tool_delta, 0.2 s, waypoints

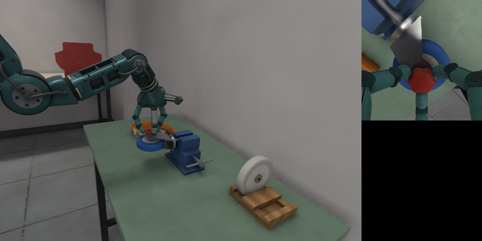R -84 299 666, 0 100 0, -67 0 -74, 37, tips 0 -27 151, 22 13 152, -24 14 152. Base. Camera 446, 2 36 93, 100 -6 0

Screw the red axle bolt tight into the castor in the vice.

R499500501500500500507t500495500i505503500m496502500 B500500500
